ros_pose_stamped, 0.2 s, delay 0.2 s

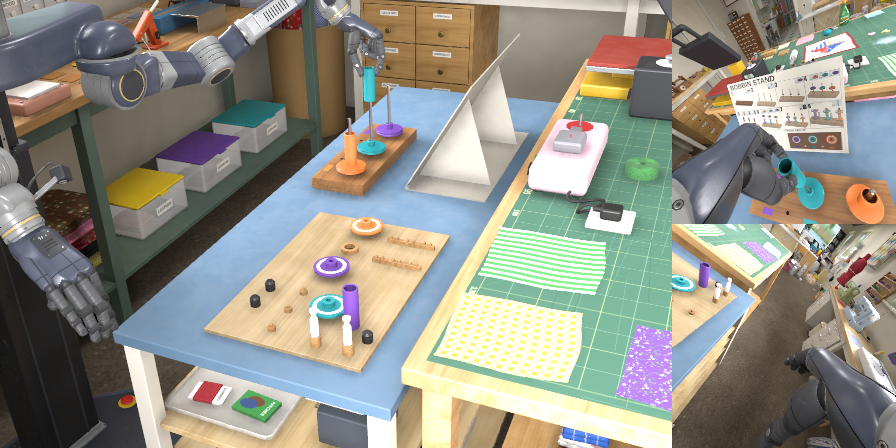R 457 -257 173, 0 0 -100, 100 0 0, 96, tips 15 -12 123, 21 106 124, 4 106 125, -13 107 122, -28 104 102. L 390 709 240, 15 -20 -97, -80 -60 0, 10, tips 16 -30 124, 16 -65 125, 6 -45 62, -10 -42 56, -22 -42 51. Base. Camera 1282 -827 808, -48 73 -48, 85 53 -5
right_pose: {position: {x: 0.4570, y: -0.2572, z: 0.1726}, orientation: {x: -0.707, y: -0.707, z: 0.001, w: 0.001}}
right_gripper: {position: 0.0960}
right_thumb: {thumb_x: 0.0150, thumb_y: -0.0119, thumb_z: 0.1231}
right_index: {index_x: 0.0211, index_y: 0.1056, index_z: 0.1242}
right_middle: {middle_x: 0.0040, middle_y: 0.1062, middle_z: 0.1253}
right_ring: {ring_x: -0.0125, ring_y: 0.1067, ring_z: 0.1216}
right_little: {little_x: -0.0282, little_y: 0.1043, little_z: 0.1022}
left_pose: {position: {x: 0.3898, y: 0.7086, z: 0.2398}, orientation: {x: 0.888, y: -0.442, z: 0.113, w: 0.055}}
left_gripper: {position: 0.0103}
left_thumb: {thumb_x: 0.0161, thumb_y: -0.0297, thumb_z: 0.1240}
left_index: {index_x: 0.0158, index_y: -0.0646, index_z: 0.1254}
left_middle: {middle_x: 0.0064, middle_y: -0.0453, middle_z: 0.0623}
left_ring: {ring_x: -0.0104, ring_y: -0.0424, ring_z: 0.0560}
left_little: {little_x: -0.0218, little_y: -0.0415, little_z: 0.0509}
base: {forward: 0.0000, left: 0.0000, turn_left: 0.000}

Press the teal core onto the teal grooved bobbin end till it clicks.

right_pose: {position: {x: 0.4571, y: -0.2570, z: 0.1729}, orientation: {x: -0.707, y: -0.707, z: 0.000, w: 0.001}}
left_pose: {position: {x: 0.3904, y: 0.7092, z: 0.1676}, orientation: {x: 0.888, y: -0.443, z: 0.112, w: 0.050}}
left_gripper: {position: 0.0000}
left_thumb: {thumb_x: 0.0177, thumb_y: -0.0531, thumb_z: 0.1153}
left_index: {index_x: 0.0196, index_y: -0.0418, index_z: 0.1163}
left_middle: {middle_x: 0.0064, middle_y: -0.0453, middle_z: 0.0622}
left_ring: {ring_x: -0.0106, ring_y: -0.0427, ring_z: 0.0557}
left_little: {little_x: -0.0214, little_y: -0.0415, little_z: 0.0509}
